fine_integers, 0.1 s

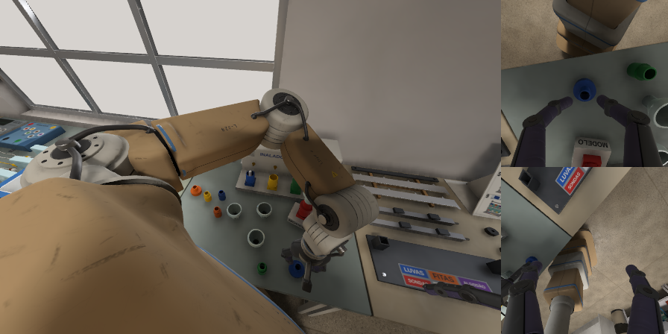R 336 -198 236, -10 3 -99, -27 -96 0, 126, tips 0 -74 146, 0 74 147. L 273 64 63, 0 0 -100, -47 88 0, 37, tips 0 27 146, 0 -26 146. Base. Head 48 45. Camera 73 59 612, 47 52 -71, 74 -67 0
33642,-19828,23572,-30959,4203,1551,12610,0,-7446,14609,0,7374,14670,27298,6404,6260,-7671,30447,15,3659,0,2719,14639,0,-2600,14620,0,0,0,8302,7937

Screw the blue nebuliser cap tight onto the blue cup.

33639,-19841,23568,-30958,4204,1552,12610,0,-7436,14613,0,7360,14675,27258,6607,6239,-7662,30447,16,3698,0,2646,14591,0,-2635,14628,1,0,1,8295,7937
